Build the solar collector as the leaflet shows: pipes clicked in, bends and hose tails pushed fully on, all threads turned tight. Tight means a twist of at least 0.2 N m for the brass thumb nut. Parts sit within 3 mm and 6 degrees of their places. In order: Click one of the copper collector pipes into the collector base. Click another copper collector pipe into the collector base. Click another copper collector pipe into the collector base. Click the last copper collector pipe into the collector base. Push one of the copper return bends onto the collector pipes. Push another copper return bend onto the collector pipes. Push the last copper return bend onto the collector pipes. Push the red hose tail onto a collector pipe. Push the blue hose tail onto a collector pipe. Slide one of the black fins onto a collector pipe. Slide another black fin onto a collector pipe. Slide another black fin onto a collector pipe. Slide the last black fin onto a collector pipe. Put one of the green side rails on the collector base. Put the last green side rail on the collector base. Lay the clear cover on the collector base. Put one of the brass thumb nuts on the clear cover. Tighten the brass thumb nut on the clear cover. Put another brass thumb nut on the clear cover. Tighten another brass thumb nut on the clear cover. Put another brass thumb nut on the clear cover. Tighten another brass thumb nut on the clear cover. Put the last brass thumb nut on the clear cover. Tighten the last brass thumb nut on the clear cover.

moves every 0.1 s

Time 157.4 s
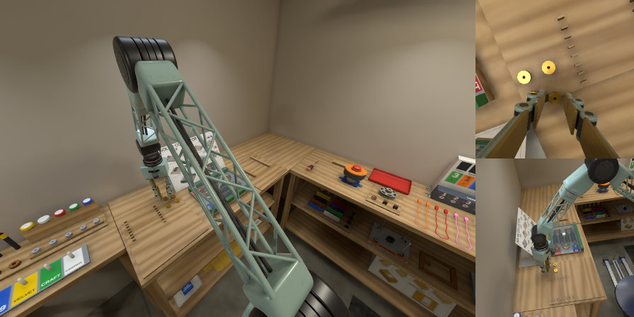C532 R392680425500600500404500472040e446507367

R500505500
R500502500
hold
hold
hold
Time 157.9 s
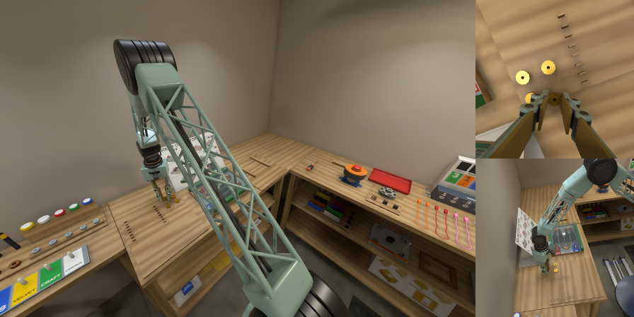C532 R392681425500600500404500472026e445508368

hold
hold
R500492500
R500482500
R502468500
R505460502
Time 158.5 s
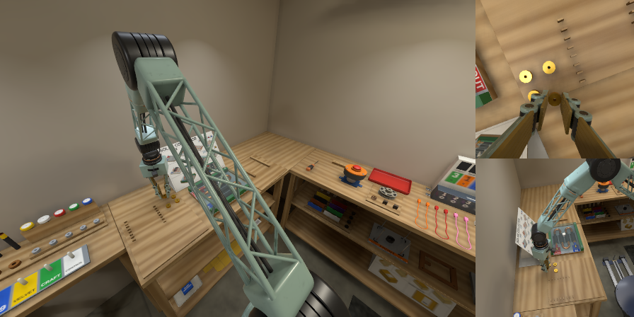C532 R392674425500600500404500472026e448504365

R518458507499501500500
R533462512
R546476517
R552488519
R551498520
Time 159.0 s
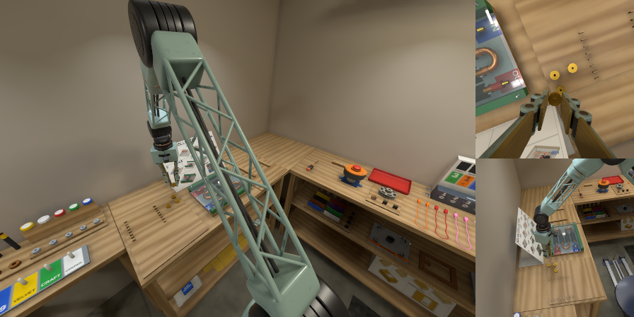C532 R410658432498600500404498473026e463492365

R547501517
R539503514
R530506511
R517508507
R508509503
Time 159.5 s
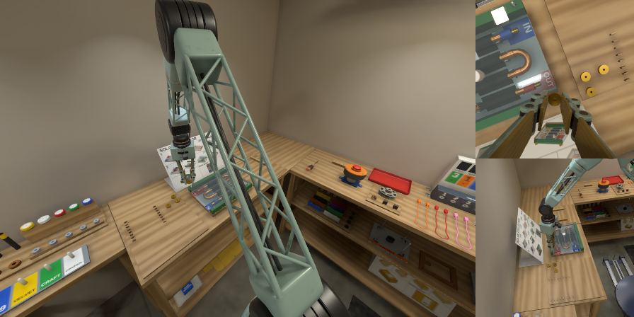C532 R429660440499600499404498473026e473491370

R502506500
hold
R499500500
hold
R500500501
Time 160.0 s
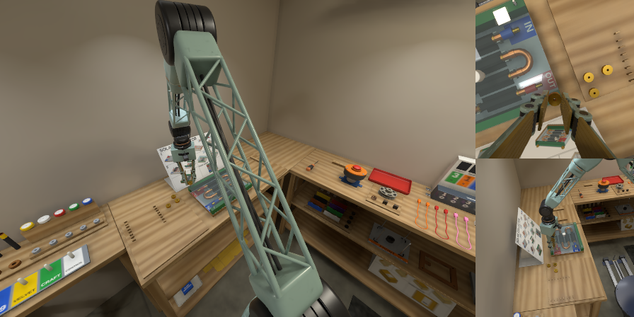C532 R429662440500600500404500473026e472492371

R499501507
R497503512
R497507509
R499509503501500500500
R500510500
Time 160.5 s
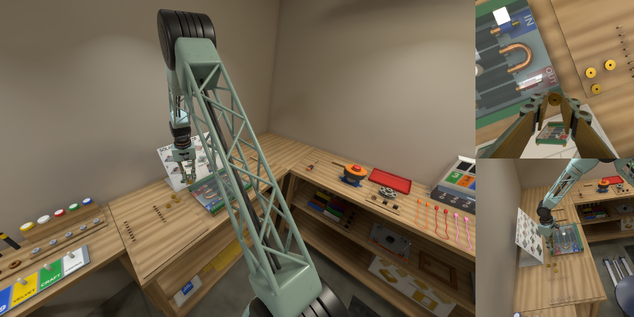C532 R428664443500600499404500473026e471495374

R500509499
R500507500
R500505500
R500503500
R499503500501500501500
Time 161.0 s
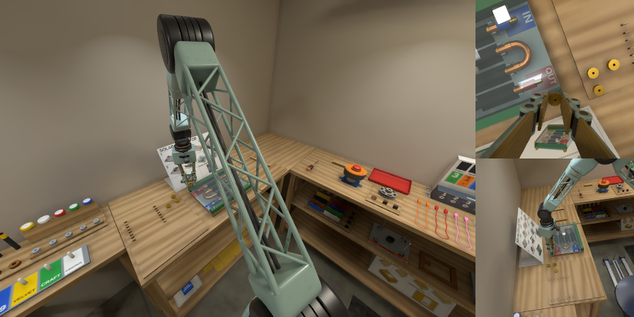C532 R428668443500600499404500473026e470497375

R500502500
hold
R500502501
hold
hold
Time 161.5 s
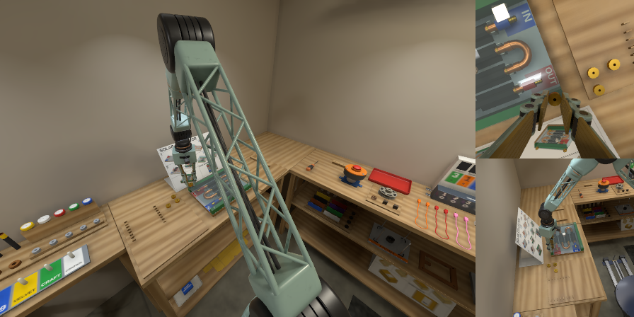C532 R428668443499600501404500473026e471496375

R500502500500517500500
R500502500500535500500
R500502500500542501500
R500502501500541501500
R500502501499541501500
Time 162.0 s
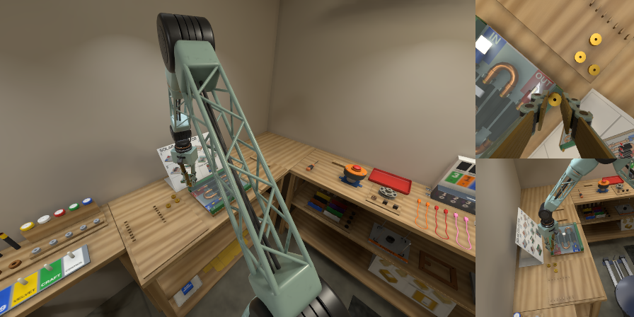C532 R428668443500600501404500527026e470496375

R499502500499542501500
R499502500500542501500
R499502500501542500500
R500502501500542500500
R499502501500541501500
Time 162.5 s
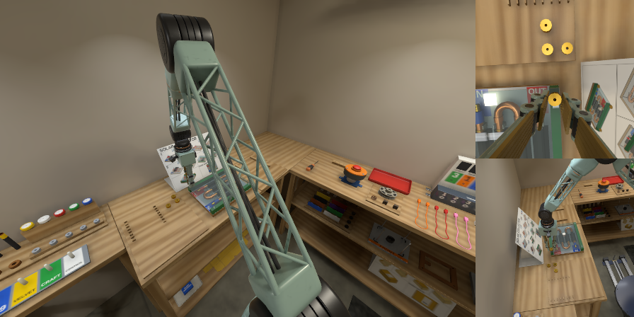C532 R428668443500600501450499587026e470496375

R499502501500541501500
R499502501500542501500
R499502501500542501500
R499502501500541501500
R499502501500541501500
